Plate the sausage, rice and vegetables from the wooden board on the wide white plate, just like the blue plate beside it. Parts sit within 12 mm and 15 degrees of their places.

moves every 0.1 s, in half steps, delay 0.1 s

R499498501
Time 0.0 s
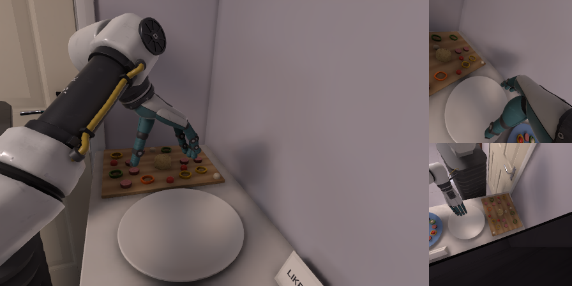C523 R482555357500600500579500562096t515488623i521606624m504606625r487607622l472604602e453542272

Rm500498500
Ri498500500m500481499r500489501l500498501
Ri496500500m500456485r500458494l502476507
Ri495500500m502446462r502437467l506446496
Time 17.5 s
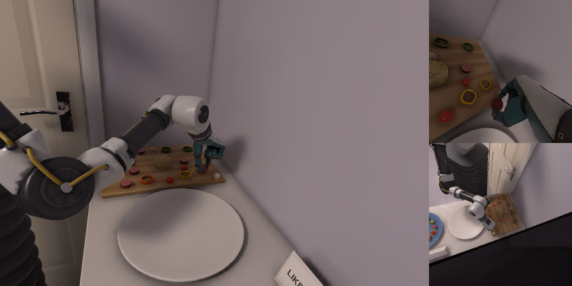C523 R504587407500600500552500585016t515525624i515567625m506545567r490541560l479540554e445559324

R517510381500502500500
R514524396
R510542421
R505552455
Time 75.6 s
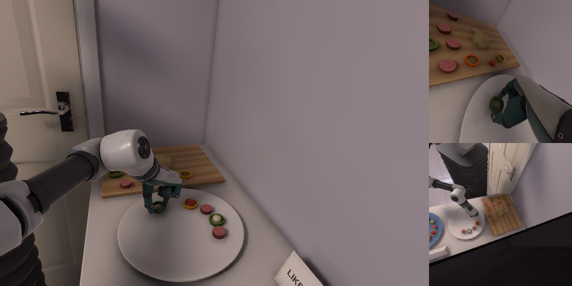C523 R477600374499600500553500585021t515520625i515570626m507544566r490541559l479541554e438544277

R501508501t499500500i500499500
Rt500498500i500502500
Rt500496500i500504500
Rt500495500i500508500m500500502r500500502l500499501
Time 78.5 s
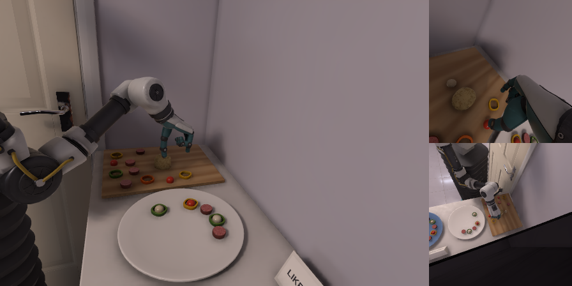C523 R481582421499600500579501562046t515505624i515589626m507543574r490541566l478539559e416567351

R506498618501522499500
R508496614501522499500
R505498605501520499500
R504500595501518499500
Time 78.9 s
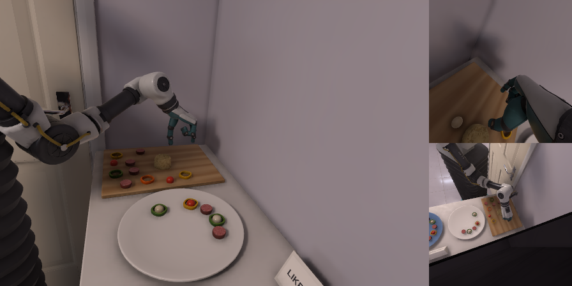C523 R483582444499600499587501550046t515505624i515589626m507543574r490541566l478539559e415557372

R503504575501514499500
R503504554501512499500
R500506530
R498506515501504499500
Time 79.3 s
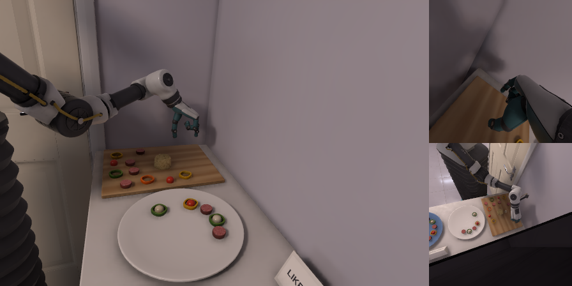C523 R484583460500600499591501541046t515505624i515589626m507543574r490541566l478539559e417546384

R500504506
R498502504
R499500501500502500500
hold
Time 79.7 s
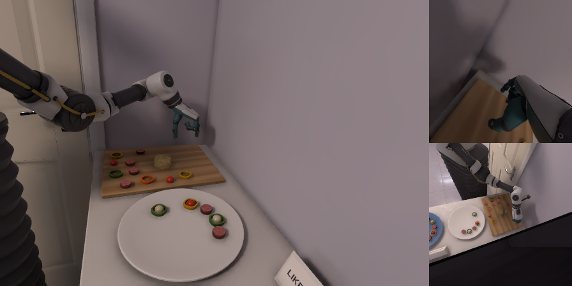C523 R484584462500600500592500539046t515505624i515589626m507543574r490541566l478539559e418544385

hold
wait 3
R496496496
R496494496
hold
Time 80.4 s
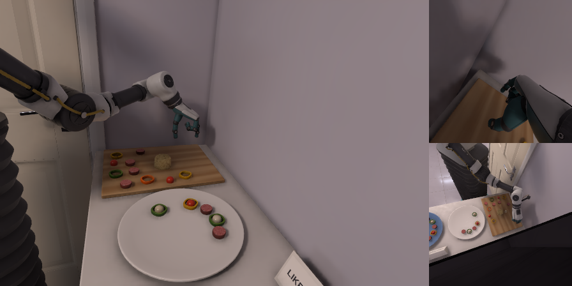C523 R484584462500600500592500538046t515505624i515589626m507543574r490541566l478539559e418544385

hold
hold
B498502498
B489507493
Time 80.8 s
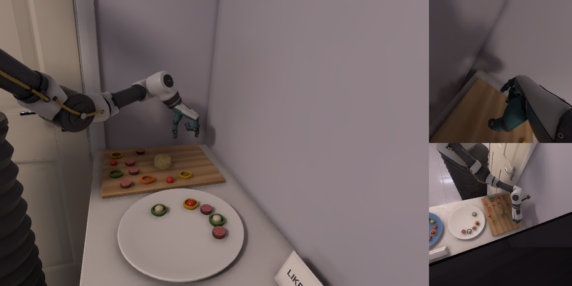C523 R484584462500600500592500538046t515505624i515589626m507543574r490541566l478539559e418545385

B477515485
B466523477
B459528471
B457529470
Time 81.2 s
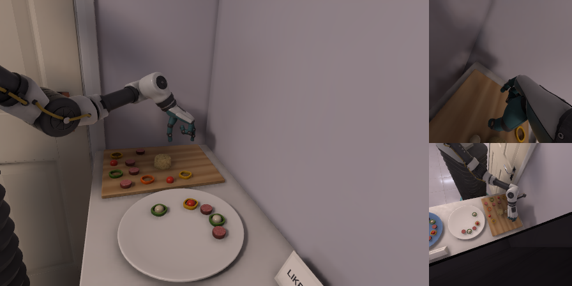C523 R479584450500600500594500534046t515505624i515589626m507543574r490541566l478539559e409545378

B459528471
B466523476
B477516483
B490507493
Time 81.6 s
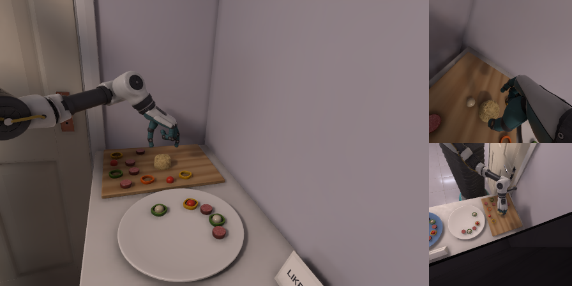C523 R467583432500600500596500526046t515505624i515589626m507543574r490541566l478539559e394544366

hold
hold
hold
hold
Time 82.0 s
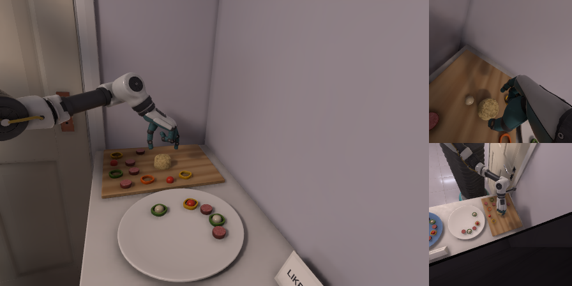C523 R469584431500600500597500526046t515505624i515589626m507543574r490541566l478539559e392544364

hold
hold
hold
hold
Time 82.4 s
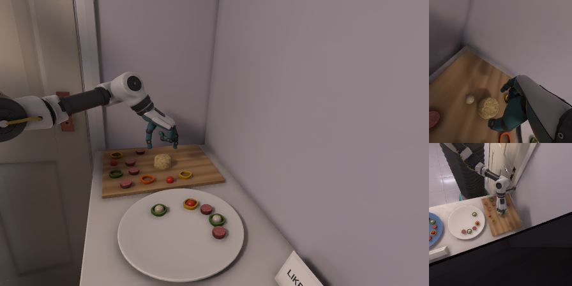C523 R467584431500600500597500526046t515505624i515589626m507543574r490541566l478539559e392545364

hold
hold
R497510497
R497524494
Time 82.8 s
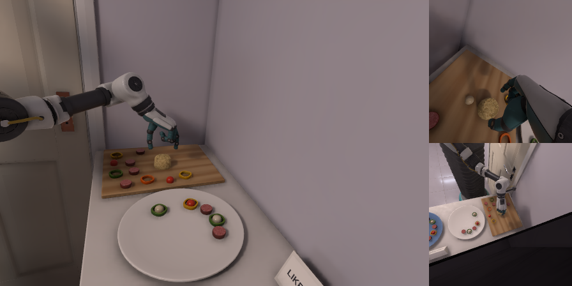C523 R468584431500600500597500526046t515505624i515589626m507543574r490541566l478539559e392544364

R499540496
R500542497t500502500i500497500
R499542499t500505500m500500499r500500499
R497534497m499500500r500499500
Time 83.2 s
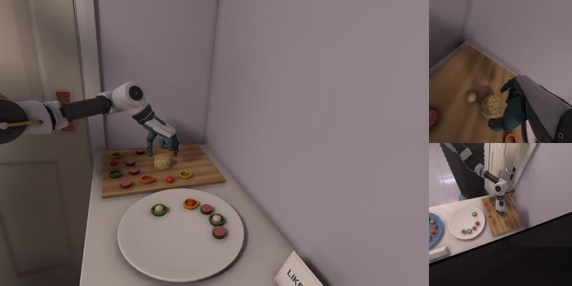C523 R468592430500600500597500526044t515506624i515588626m507543574r490541566l478539559e392545363

R497522497t500504500i500497500
R499510499t500504500i500497500
Ri500497500
R497496500t500503500i500496500m501500500
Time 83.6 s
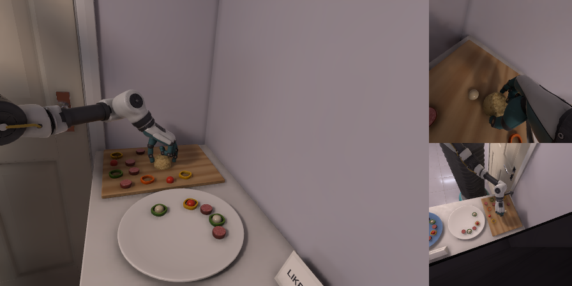C523 R468596430500600500597500526037t515511624i515584626m506543574r490540566l478539559e392546362

Rt500503500i500496500
Rt500503500i500496500
Rt501500500i500499500
R497492500t501504500i501495500m500500499r500501499l501501499
R497484500t500506499i501493499m500500497r500500497l501501497
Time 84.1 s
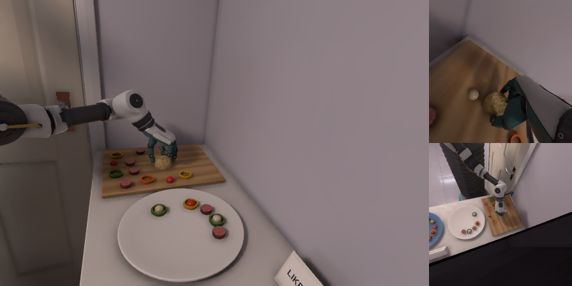C523 R468596430500600500597500526034t515513625i515581626m507543574r490540566l478539559e392546362

R501464489t500508499i501492499
R507440472t500508499m500500497r500500497l500500498
R519434446m500500497r500500497l500500498
R530446420m500500497r500500497l500500498
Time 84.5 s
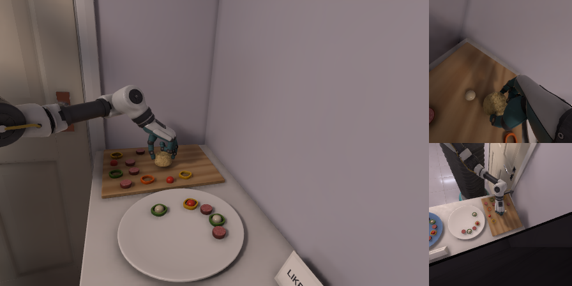C523 R469591428500600500597500526032t515514624i515579625m507543571r490540563l479540556e392547361

R536470399i500493499m500500497r500500497l500501498
R540484389
R539492390m500500497r500501498l500501498
R540494389
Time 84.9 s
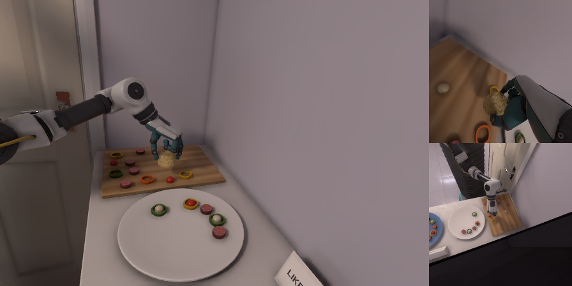C523 R475584411500600500597500526032t515514624i515579625m507544567r490540559l479540554e395554350

R540496392
R540496389m500501499r499501499
R540496392
R539496390
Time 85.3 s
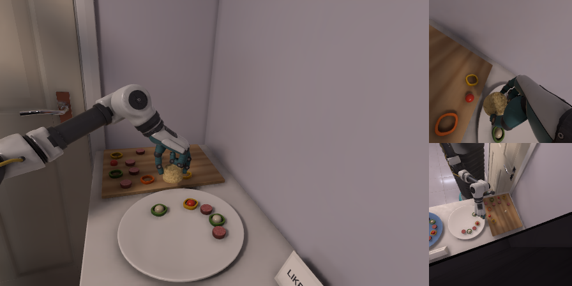C523 R484584390500600500597500526032t515514624i515579625m507544565r490541558l478541552e402560333

R539504393
R537514394
R532530410
R522544438
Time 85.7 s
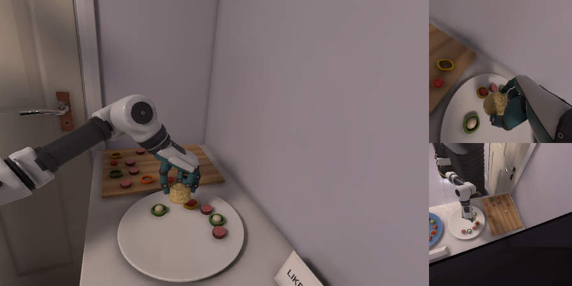C523 R492586369500600500597500526032t515514624i515579625m507544564r490541558l478541552e409560312

R510552467
R502544487
R499528499
R499518501
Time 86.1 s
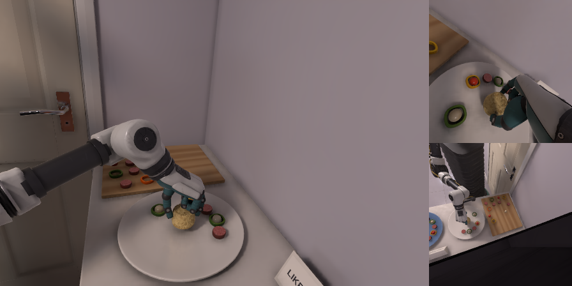C523 R495595361500600500597500526032t515514624i515579625m507544564r490541558l478541552e410560303

R497510500t500504500i501497500
R497504500t499500500i500499500
R497500500t500498500i500502500
Rt500496500i499504500
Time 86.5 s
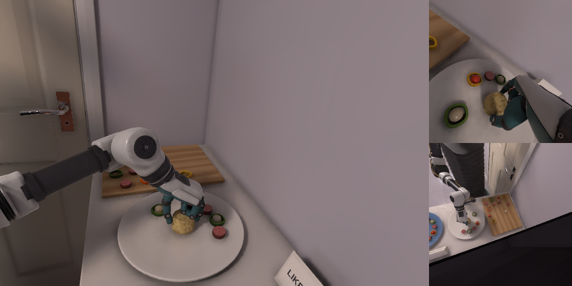C523 R495598361500600500597500526033t515514624i515579625m507544564r490541558l478541552e409560304

Rt500495500i500506500m500499502r500500502l500500502
Ri500504500m500499505r500498503l500500503
Rm500500506r500499506l500499503
Rm500500506l500500503
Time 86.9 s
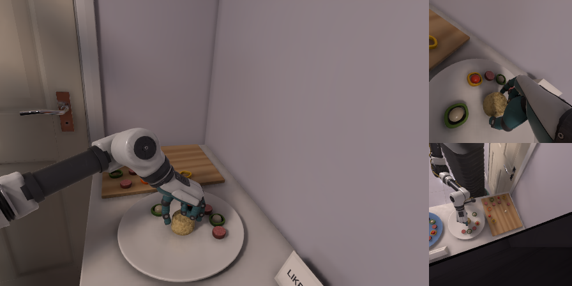C523 R495598361500600500597500526040t515509624i514585625m507543567r490541560l478541554e409560304

R497488500m500500505r500501503l500500502
R496476501r500500502
R490454519500496500500r500500502l500500501
R480440544500492500500t500506500i500494500l501498503
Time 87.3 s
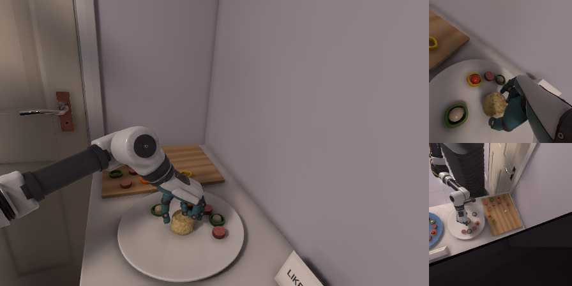C523 R495597361500600500597500526041t515508624i514585625m507543574r490540564l478541557e409560303

R467446577500488500500t500512500i500488500
R460468600500486500500t500512500i500488500
R455486615500486500500t500508500i500495500
R455494615500486500500t500502500i500497500
